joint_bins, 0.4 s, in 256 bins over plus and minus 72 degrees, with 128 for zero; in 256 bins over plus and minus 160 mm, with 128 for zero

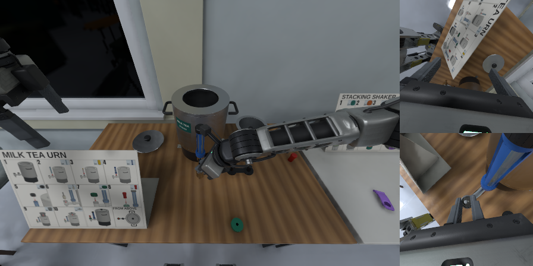R joints 84 35 -107 124 -127 50 42, 367 -1 177, 26 46 -85, 87 -50 -1, 20. L joints 141 74 -120 116 -69 102 -28, 344 331 390, 0 0 -100, 94 35 0, 110. Torso joints 467. Base. Head 0 45. Camera 121 1 583, 71 1 -71, 1 -100 0

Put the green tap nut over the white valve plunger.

135 128 129 131 134 129 128 46 128 128 128 128 128 128 128 255 127 128 128 128 128 128
